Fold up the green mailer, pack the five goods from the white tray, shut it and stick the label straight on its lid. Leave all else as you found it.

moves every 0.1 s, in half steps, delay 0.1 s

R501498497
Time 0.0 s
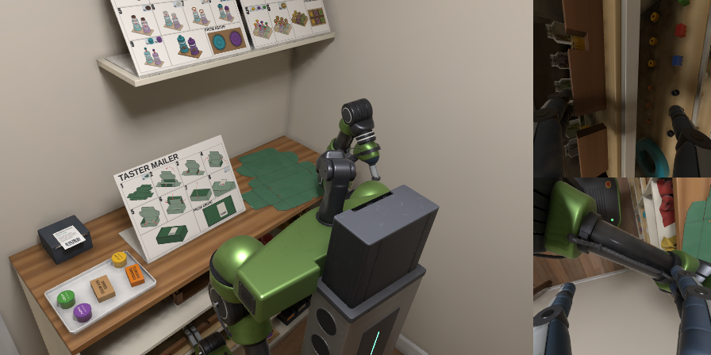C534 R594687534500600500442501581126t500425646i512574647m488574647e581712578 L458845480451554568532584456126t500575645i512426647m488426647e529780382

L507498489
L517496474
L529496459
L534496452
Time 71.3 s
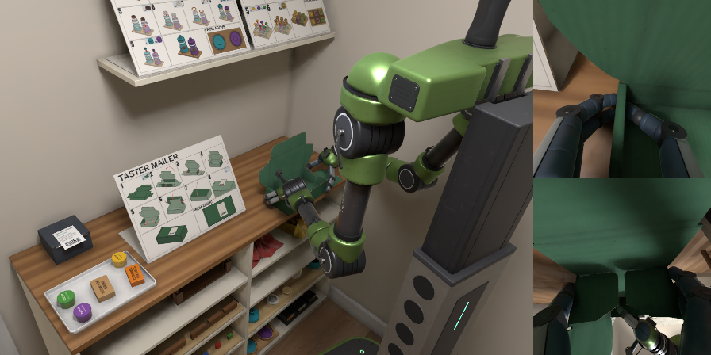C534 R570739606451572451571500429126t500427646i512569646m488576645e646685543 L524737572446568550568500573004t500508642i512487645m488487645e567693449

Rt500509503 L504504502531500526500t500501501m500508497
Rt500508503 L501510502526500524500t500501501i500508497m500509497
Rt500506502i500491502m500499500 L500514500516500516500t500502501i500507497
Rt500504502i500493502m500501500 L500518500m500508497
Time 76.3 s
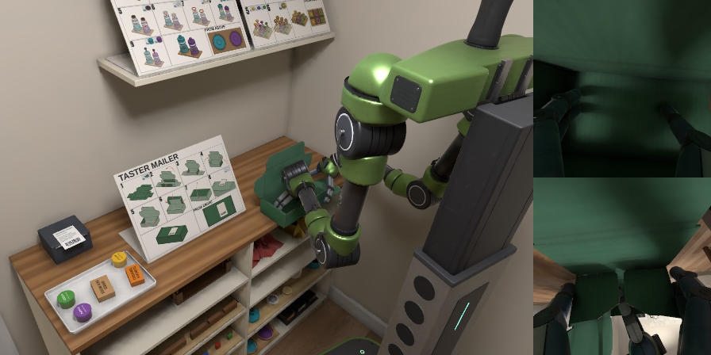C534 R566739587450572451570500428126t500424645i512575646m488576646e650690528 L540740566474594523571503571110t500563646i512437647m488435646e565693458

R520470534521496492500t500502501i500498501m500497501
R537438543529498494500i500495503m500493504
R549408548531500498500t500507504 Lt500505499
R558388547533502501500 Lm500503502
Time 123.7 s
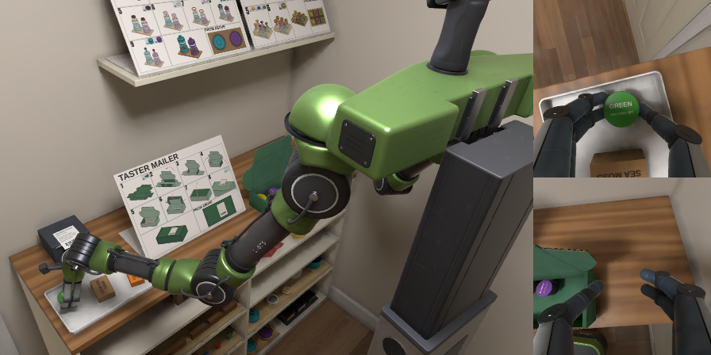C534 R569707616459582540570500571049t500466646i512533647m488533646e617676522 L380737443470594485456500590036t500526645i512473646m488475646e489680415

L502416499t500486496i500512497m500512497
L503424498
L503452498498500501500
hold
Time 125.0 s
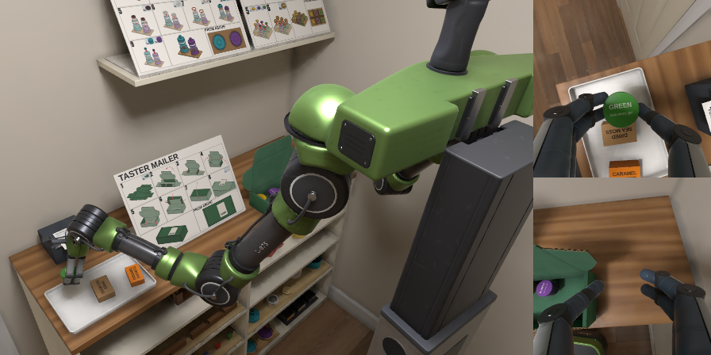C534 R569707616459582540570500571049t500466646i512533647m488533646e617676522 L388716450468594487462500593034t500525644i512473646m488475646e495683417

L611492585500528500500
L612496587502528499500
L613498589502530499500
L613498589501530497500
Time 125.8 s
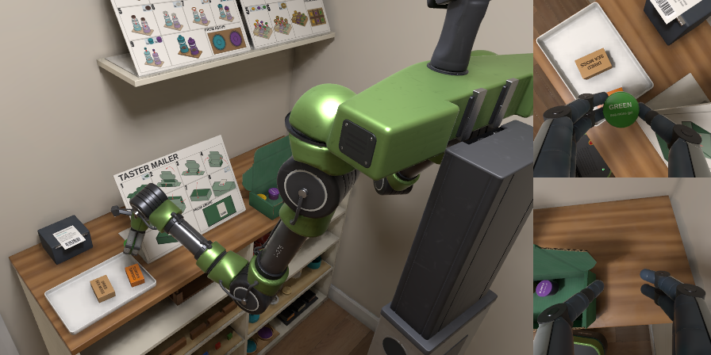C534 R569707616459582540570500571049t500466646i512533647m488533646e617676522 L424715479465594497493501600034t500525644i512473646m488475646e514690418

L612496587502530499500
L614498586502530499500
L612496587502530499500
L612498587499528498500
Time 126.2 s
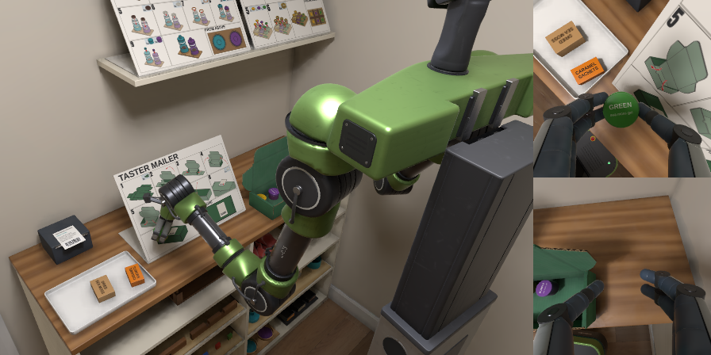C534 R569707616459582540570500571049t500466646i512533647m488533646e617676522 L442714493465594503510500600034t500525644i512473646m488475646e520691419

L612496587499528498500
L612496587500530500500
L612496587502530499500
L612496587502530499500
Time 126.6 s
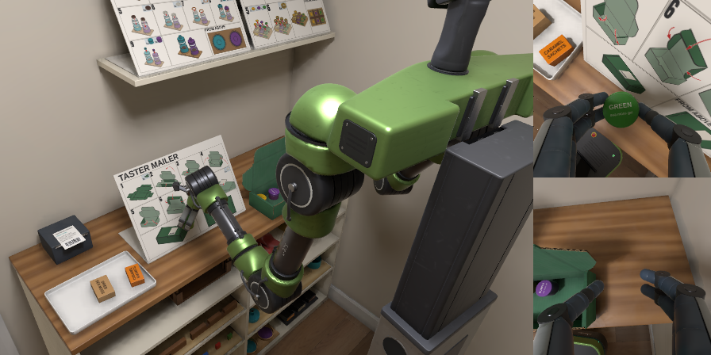C534 R569707616459582540570500571049t500466646i512533647m488533646e617676522 L460714508466594508525501597034t500525644i512473646m488475646e523691421

L612496587502528499500
L612496587502528499500
L612496587502530499500
L609496586501530497500
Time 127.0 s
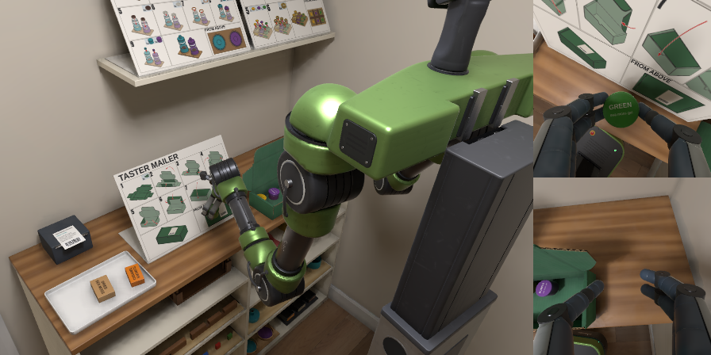C534 R569707616459582540570500571049t500466646i512533647m488533646e617676522 L478714523468594514540501591034t500525644i512473646m488475646e525690426

L609498586501530497500
L611498585502528499500
L613498584502526499500
L615498583502524499500
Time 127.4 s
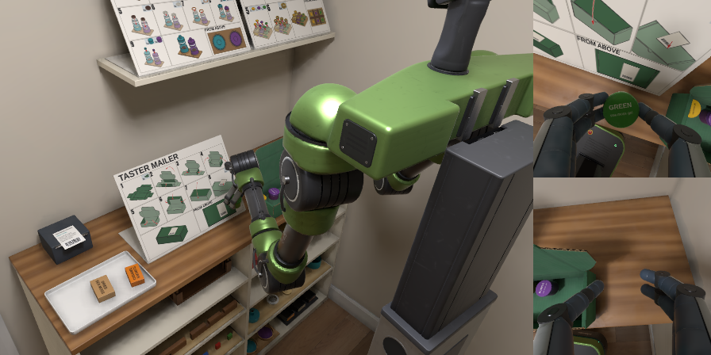C534 R569707616459582540570500571049t500466646i512533647m488533646e617676522 L494714535471594518553501585034t500525644i512474646m488475646e526688432

L615502583502522499500
L615506580502518499500
L612510580502516499500
L609518577500514500500
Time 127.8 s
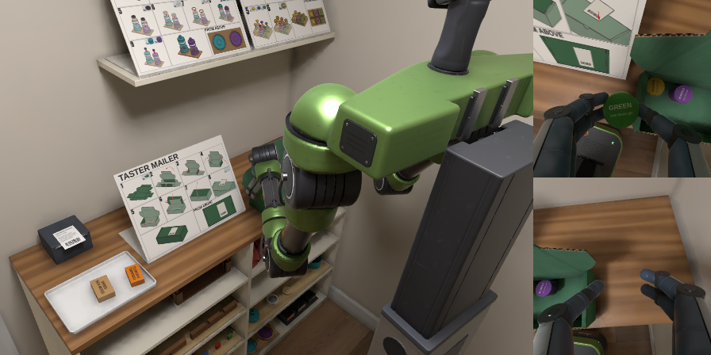C534 R569707616459582540570500571049t500466646i512533647m488533646e617676522 L512714549473594522563500578034t500525644i512474646m488475646e529685441

L592540573500512500500
L574562565
L548590550
L525606534502502499500t500488497m500513496
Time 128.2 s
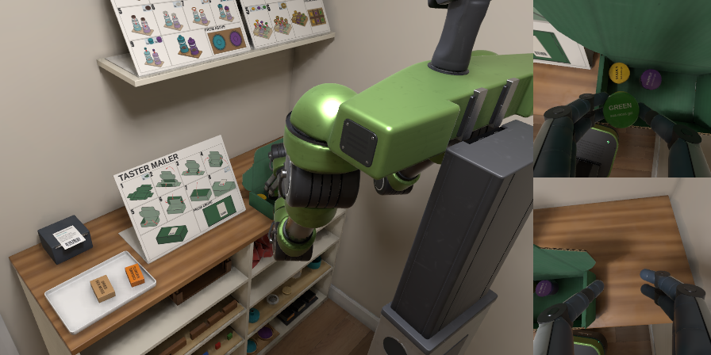C534 R569707616459582540570500571049t500466646i512533647m488533646e617676522 L528720562474594523568501573034t500525644i512474646m488475646e534681451

L508592518
L500566507t500491498i500508498m500510497
L498538501t500497499i500503499m500503499
L499522498t500501500i500499500m500499500
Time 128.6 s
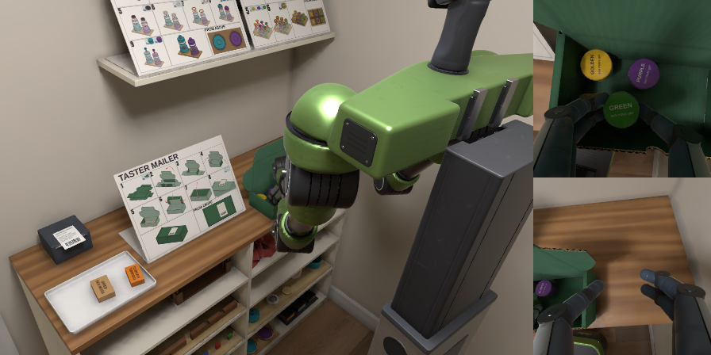C534 R569707616459582540570500571049t500466646i512533647m488533646e617676522 L531735567475594523569501573034t500526645i512474646m488475646e535678455

Lt500502500i500497500m500497500
L498504497t500503500i500496500m500496500
Lt500503500i500496500m500496500
Lt500506500i500494500m500494500
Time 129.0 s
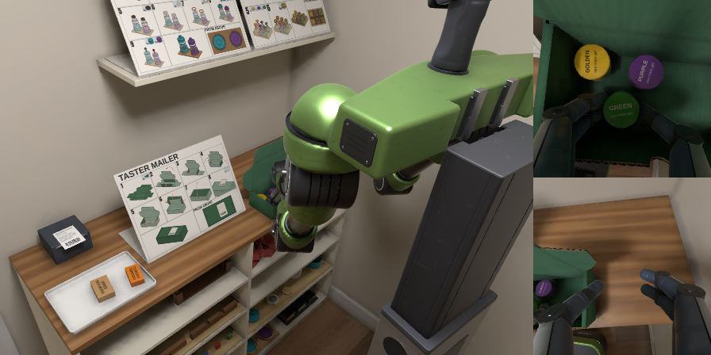C534 R569707616459582540570500571049t500466646i512533647m488533646e617676522 L531738567475594523569500573040t500529645i512471646m488472646e535678455

Li500496500
hold
Lt500502501
hold
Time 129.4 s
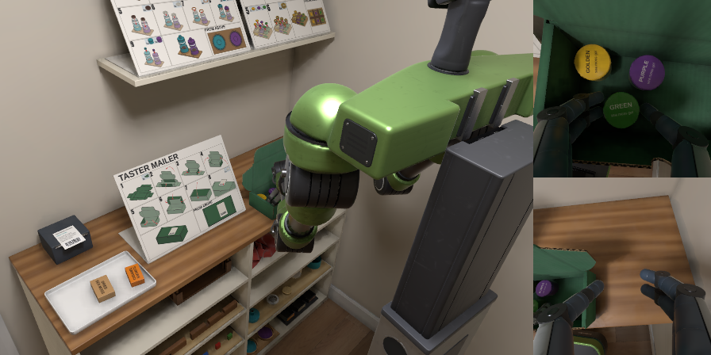C534 R569707616459582540570500571049t500466646i512533647m488533646e617676522 L531738567475594523569500573051t500535645i512467646m488467646e535678455

L500498496
L499498494
hold
hold
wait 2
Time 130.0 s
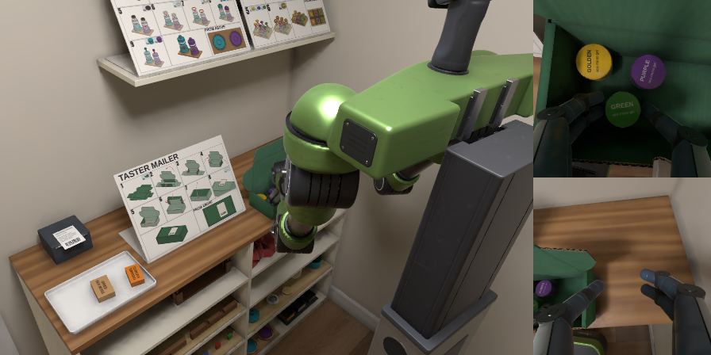C534 R569707616459582540570500571049t500466646i512533647m488533646e617676522 L531738567475594524569500573051t500535646i512467646m488467646e534679454

L500454493
L501412486
L493384472502500499500
L477388453t500504500i500495501m500496501
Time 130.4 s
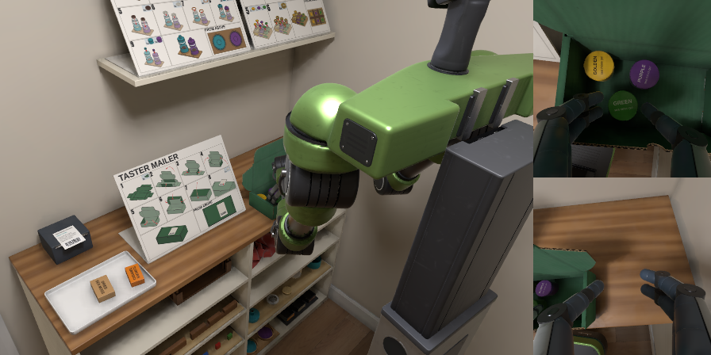C534 R569707616459582540570500571049t500466646i512533647m488533646e617676522 L531727565475594524569500572051t500535646i512467646m488467646e534680452

L451410436499494498500t500513500i500487501m500487501
L426434426500490500500t500518500i500482500m500482500
L404460420498484501500i500485500
L390476417498482501500
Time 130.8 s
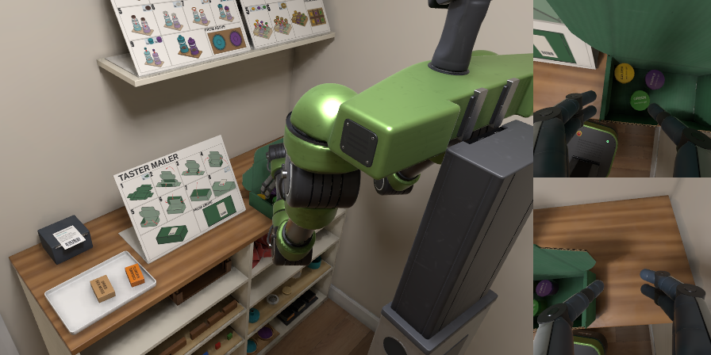C534 R569707616459582540570500571049t500466646i512533647m488533646e617676522 L523716557475594524567499575077t500548646i512454647m488454647e533683447

L383486416498478501500
L382490414500474500500
L384494411500470500500
L387498407498466501500
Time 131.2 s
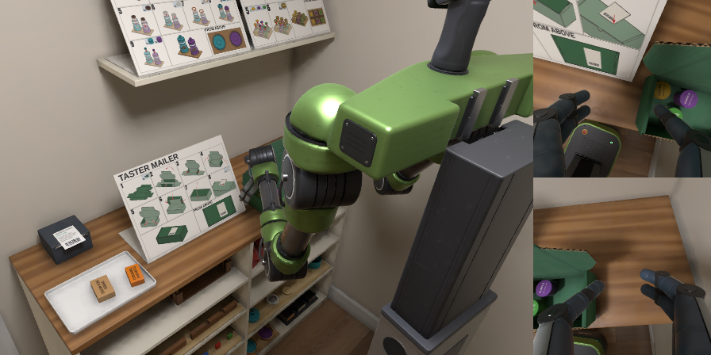C534 R569707616459582540570500571049t500466646i512533647m488533646e617676522 L504714543472594520557499582087t500553646i512448647m488448646e528687438

L387500404499464503500
L389502403499462503500
L389502403499462503500
L389502403499460503500
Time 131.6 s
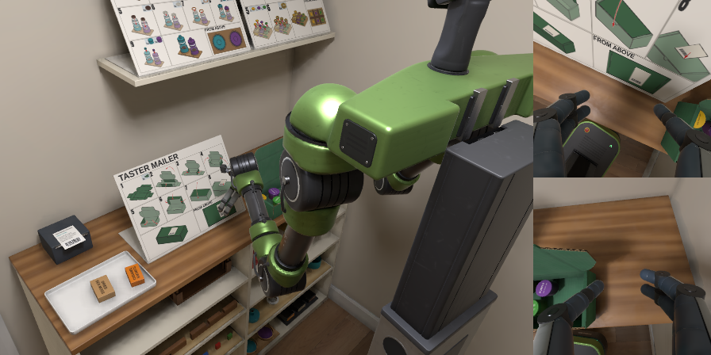C534 R569707616459582540570500571049t500466646i512533647m488533646e617676522 L486714528468594514540500592087t500553646i512448647m488448646e526689429

L389502403499460503500
L389502403499460503500
L391502402499460503500
L389502403499460503500
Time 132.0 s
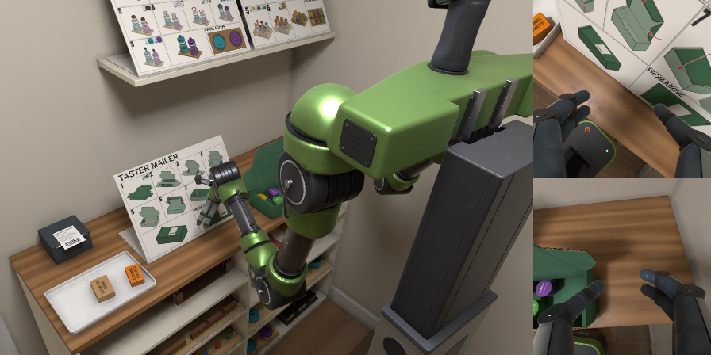C534 R569707616459582540570500571049t500466646i512533647m488533646e617676522 L468714513465594507518500598087t500553646i512448647m488448646e525691422

L390502405499462503500
L389502403498462501500
L391502402498462501500
L391502402501460502500
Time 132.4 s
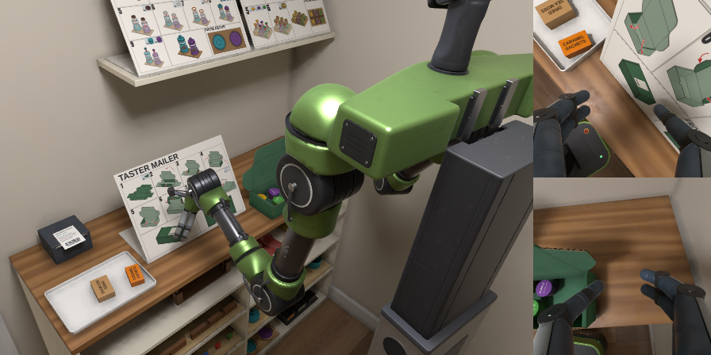C534 R569707616459582540570500571049t500466646i512533647m488533646e617676522 L448715496464593498494500600087t500553646i512448647m488448646e523691418

L392502404501460502500
L390502405499460503500
L389502403499460503500
L389502403499460503500
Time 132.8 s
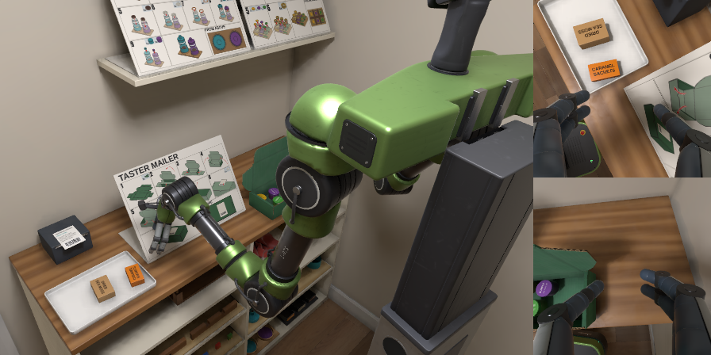C534 R569707616459582540570500571049t500466646i512533647m488533646e617676522 L432715482465593491475500597087t500553646i512448647m488448646e520691418

L389504403499462503500
L390502405499462503500
L395508409499462503500
L403518416499466503500
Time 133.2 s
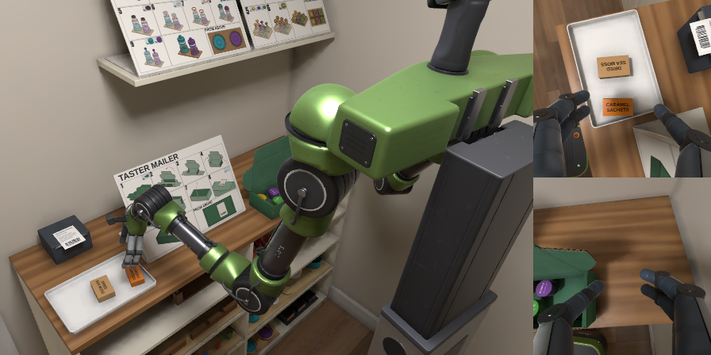C534 R569707616459582540570500571049t500466646i512533647m488533646e617676522 L412716465468593483452500588087t500553646i512448647m488448646e511689418

L422544432498472501500
L445564451498480501500
L471558471
hold
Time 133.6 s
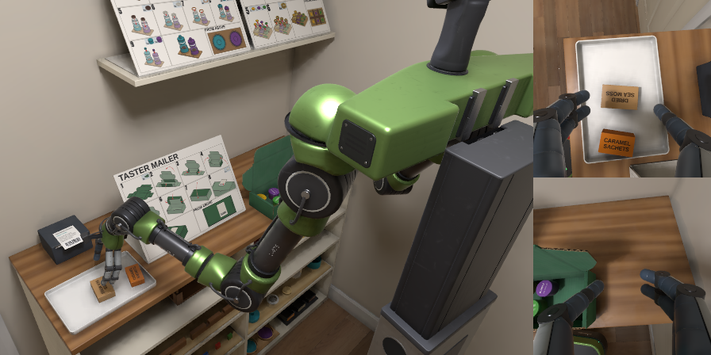C534 R569707616459582540570500571049t500466646i512533647m488533646e617676522 L402723457470593478442500581088t500553646i512448647m488448646e506687418

hold
L501502497501500502500
L501500497
hold
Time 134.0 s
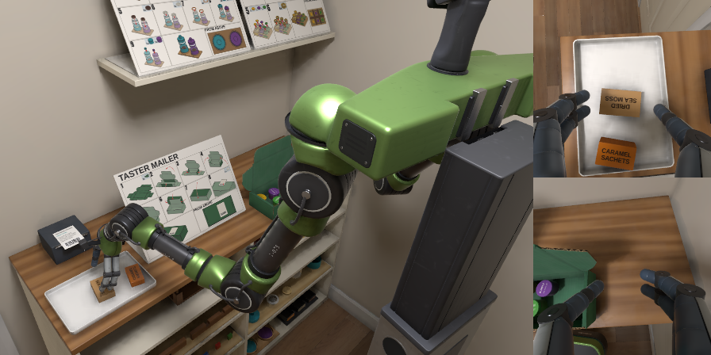C534 R569707616459582540570500571049t500466646i512533647m488533646e617676522 L401726456470593478441500580088t500553646i512448647m488448646e506687418

hold
L499528498
L498554497
L498566497
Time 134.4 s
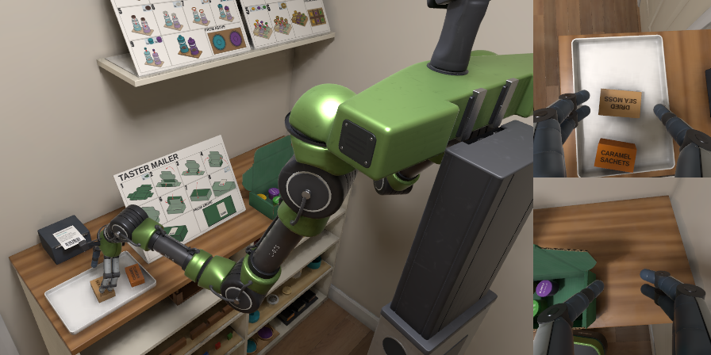C534 R569707616459582540570500571049t500466646i512533647m488533646e617676522 L400730455470593478441500581088t500553646i512448647m488448646e506687418

L500560496t500496500i500503500m500505500
L501544497500500500500i500504500
L501530497t500495500i500504500m500505500
L502516499t500495500i500504500m500505500
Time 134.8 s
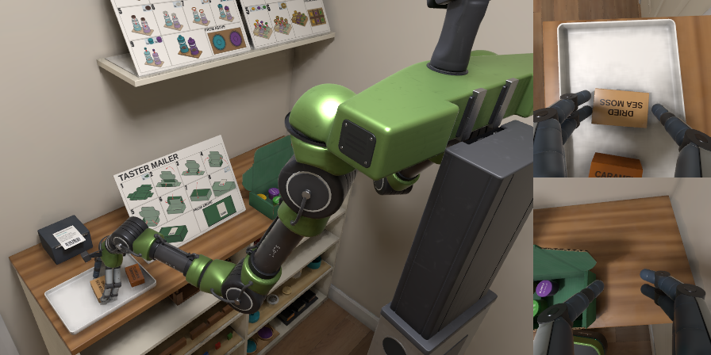C534 R569707616459582540570500571049t500466646i512533647m488533646e617676522 L400738455470593478441500580080t500549646i512451647m488453646e506687417

Lt500495500i500505500m500505500
Lt500495500m500506501
Lt500495500i500505500
Lt500500499i500505500
Lt500501500i500500499
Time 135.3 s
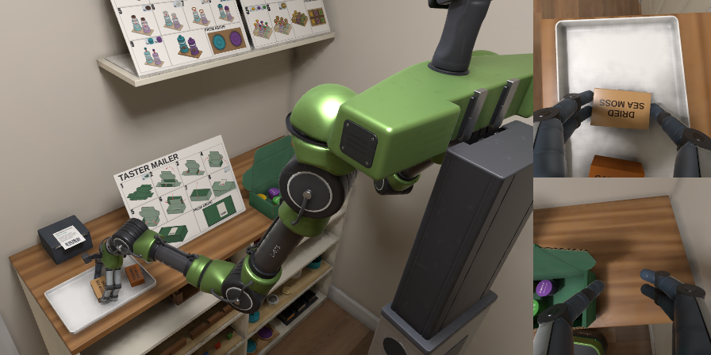C534 R569707616459582540570500571049t500466646i512533647m488533646e617676522 L400739455470593477441501581073t500544646i512455647m488453646e506687418

L502496499m500505500
L501482497t500496500i500501500m500502500
L501448497t500489499i500507500m500507500
L501418497t500483498i500512500m500510500
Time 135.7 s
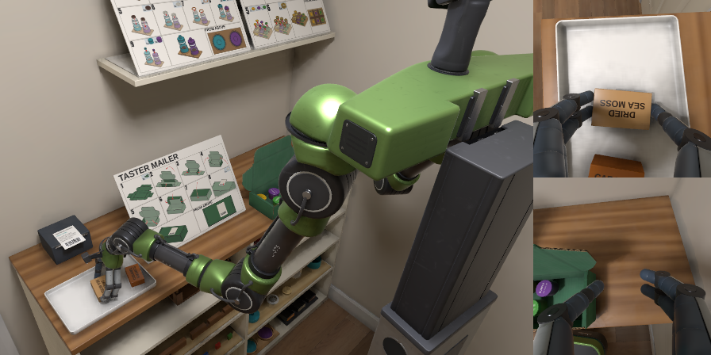C534 R569707616459582540570500571049t500466646i512533647m488533646e617676522 L400738455470593477441501581073t500546645i512455646m488455647e506687418

L502424499t500483498i500513499m500512499
Lt500483498i500515499m500514499
Lm500515499
Li500515499
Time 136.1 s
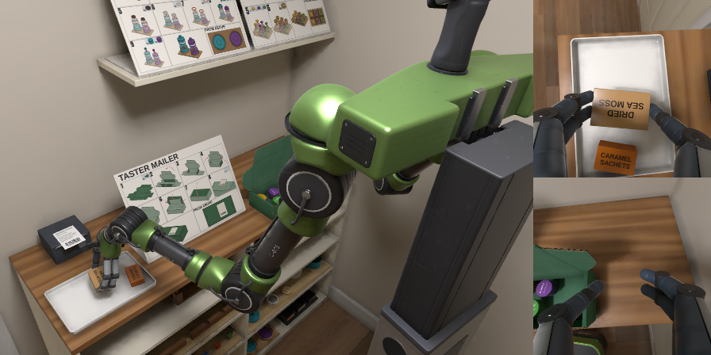C534 R569707616459582540570500571049t500466646i512533647m488533646e617676522 L400727455470593478441500581069t500542645i512456646m488456647e506687418

Lm500514499
hold
hold
hold
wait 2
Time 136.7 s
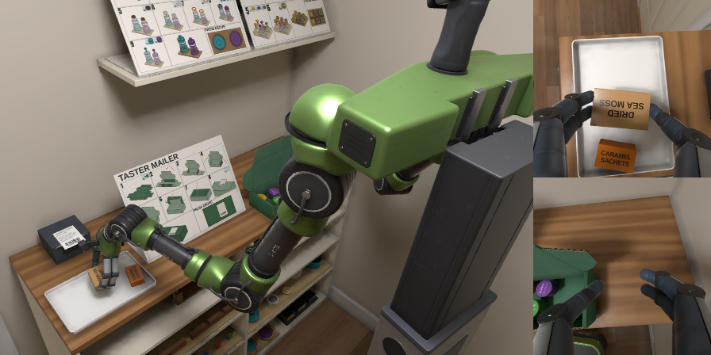C534 R569707616459582540570500571049t500466646i512533647m488533646e617676522 L400727455470593478441500580069t500542645i512456646m488456647e506687418

L514468508500502500500
L527440519500508500500
L551434539500514500500
L572450559500522500500
L591472574500528500500
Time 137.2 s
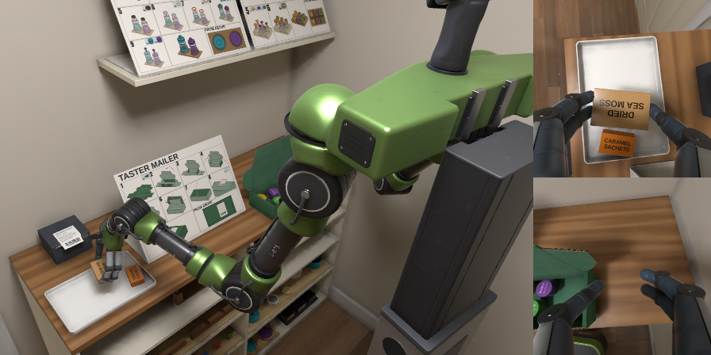C534 R569707616459582540570500571049t500466646i512533647m488533646e617676522 L405719459469593479445500583069t500542645i512456646m488456647e509688418

L603484583499530498500
L608490587499532498500
L609494589501534497500
L609494589502534499500
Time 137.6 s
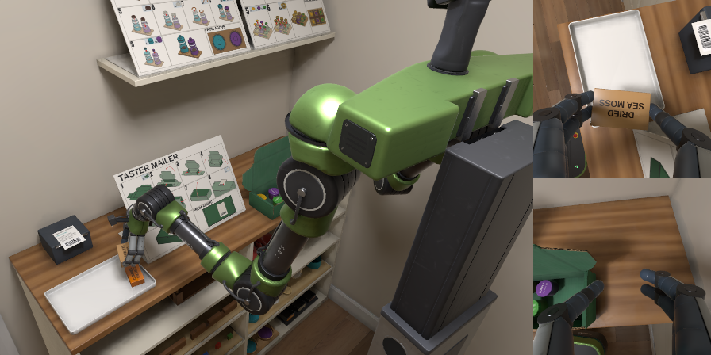C534 R569707616459582540570500571049t500466646i512533647m488533646e617676522 L421716473466593484459500591069t500542645i512456646m488456647e516690418

L609496589502534499500
L610496588502534499500
L609496589502534499500
L609494589500532500500
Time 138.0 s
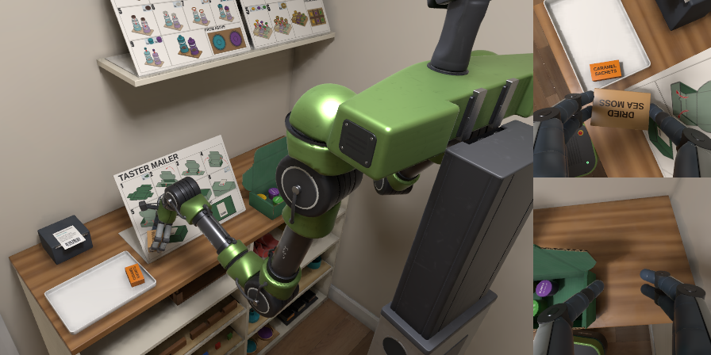C534 R569707616459582540570500571049t500466646i512533647m488533646e617676522 L436716486464593490475500597069t500542645i512456646m488456647e521691418

L609494589500532500500
L609494589502534499500
L609494589502534499500
L608494587501534497500
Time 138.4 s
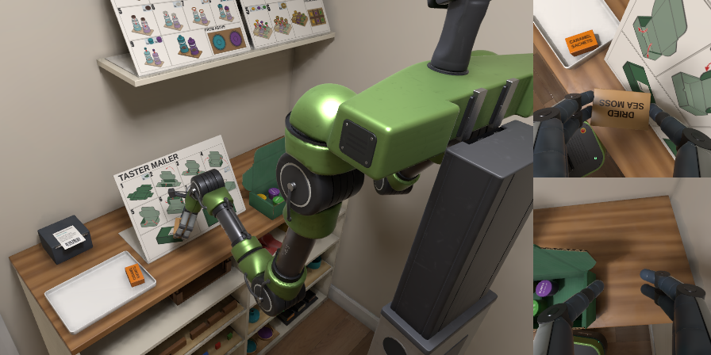C534 R569707616459582540570500571049t500466646i512533647m488533646e617676522 L456715503462593498496500600069t500542645i512456646m488456647e525691419

L608494587501534497500
L609496589502534499500
L609496589502534499500
L609494589500534500500
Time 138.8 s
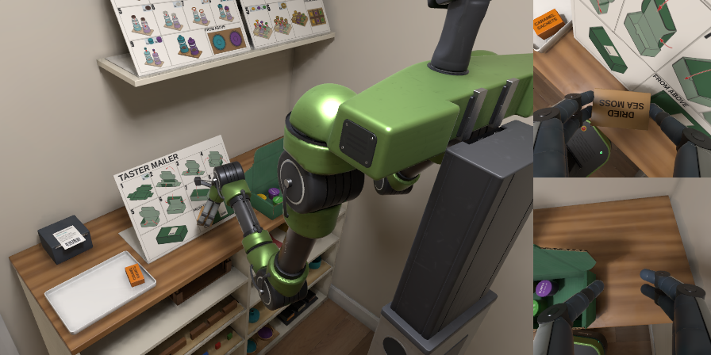C534 R569707616459582540570500571049t500466646i512533647m488533646e617676522 L474715518463593505515500599069t500542645i512456646m488456647e527691424

L608494587500534500500
L609494589502534499500
L609494589501534497500
L609496589501532497500
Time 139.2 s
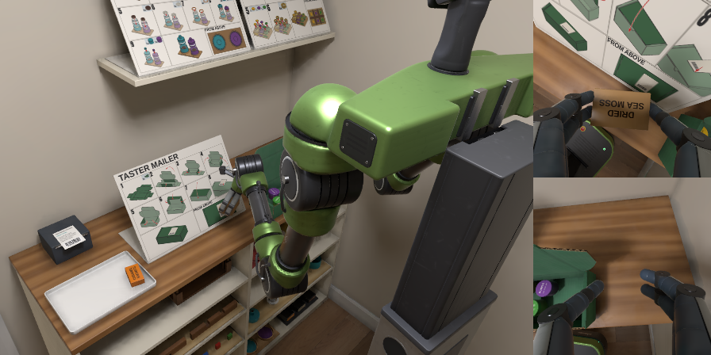C534 R569707616459582540570500571049t500466646i512533647m488533646e617676522 L489714531464593511531501595069t500542645i512456646m488456647e528689429

L606498588502530499500
L607500590502528499500
L607500590502526499500
L607502590502526499500
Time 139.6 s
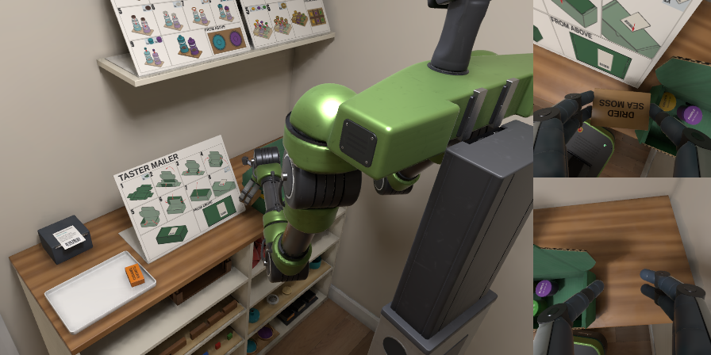C534 R569707616459582540570500571049t500466646i512533647m488533646e617676522 L508714548467593518548501588069t500542645i512456646m488456647e531685441

L605502591502524499500
L605504591502524499500
L604504589502524499500
L601510589502522499500
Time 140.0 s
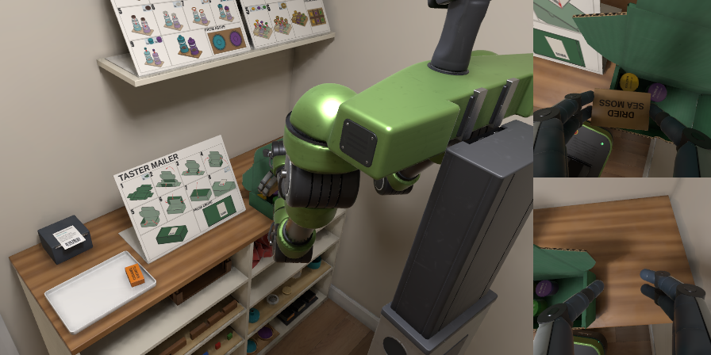C534 R569707616459582540570500571049t500466646i512533647m488533646e617676522 L524715561469593521558500581069t500542645i512456646m488456647e534681450

L593520587502520499500
L578544577502516499500
L560568566
L538596548502506499500
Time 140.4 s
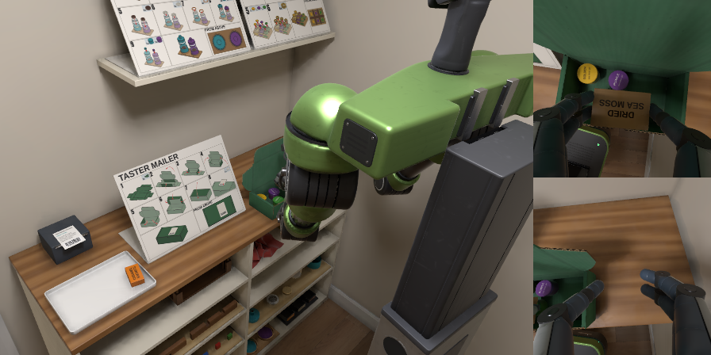C534 R569707616459582540570500571049t500466646i512533647m488533646e617676522 L539718576472593525567500574069t500542645i512456646m488456647e538673463

L518610531
L505596513
L498566504t500488499i500511499m500510499
L496538498t500496500i500504500m500504500
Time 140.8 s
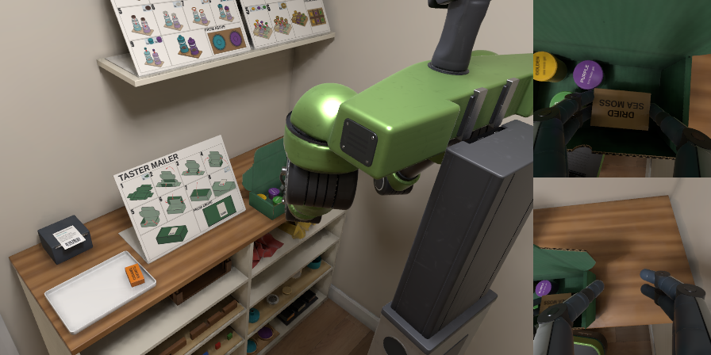C534 R569707616459582540570500571049t500466646i512533647m488533646e617676522 L544734583473593525569500572069t500542645i512456646m488456647e541665471

L495522496t500501500i500499500m500499500
Lt500502500i500498500m500498500
Lt500503500i500497500m500496500
Lt500504500i500496500m500495501
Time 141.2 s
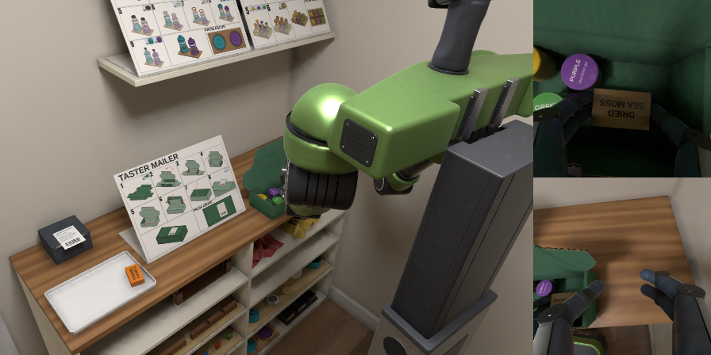C534 R569707616459582540570500571049t500466646i512533647m488533646e617676522 L544739584473593526569500572072t500544645i512455646m488456646e541663473

Lt500506500i500496500m500493501
Lt500507500i500498500m500492501
Lm500490500
Lt500505499m500490500
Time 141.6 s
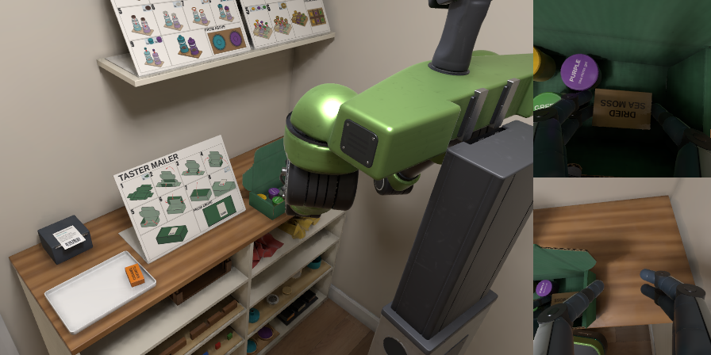C534 R569707616459582540570500571049t500466646i512533647m488533646e617676522 L544739584473593526569500572078t500549646i512451647m488455646e541663473

L500482493t500505499m500489500
L503440489m500489500
L499400479m500494500
L491378466500498500500t500499500m500504500
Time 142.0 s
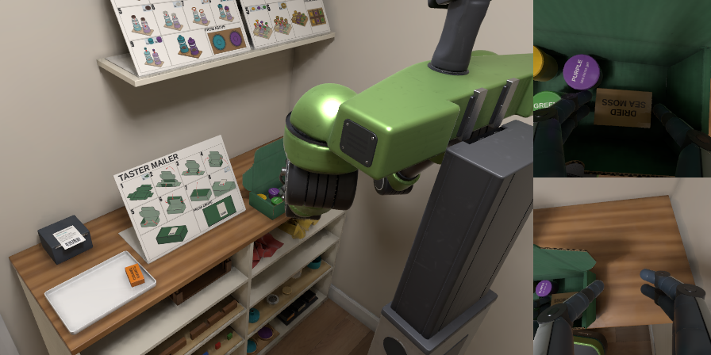C534 R569707617459582540570500571049t500466646i512533647m488533646e617676522 L544734583473593526569500572088t500553645i512451647m488445647e540667470

L472390445500496500500i500499500
L448412428498490501500
L424442415498486501500
L408466408498480501500i500499500
